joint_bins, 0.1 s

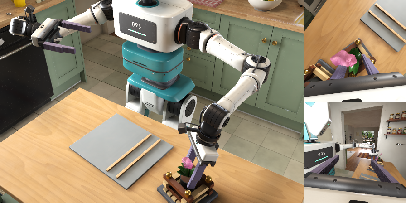R joints 64 37 -37 89 -36 82 -48, 412 -54 382, -37 93 -7, 93 35 -13, 128. L joints 88 75 -88 77 -81 78 -41, 502 502 88, 20 -16 -97, -67 -74 -1, 57. Torso joints 396. Base. Camera 1130 837 952, -62 -48 -61, -61 80 -1

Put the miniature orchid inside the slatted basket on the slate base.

128 128 128 128 128 128 128 255 128 128 128 128 128 128 128 109 128 128 128 128
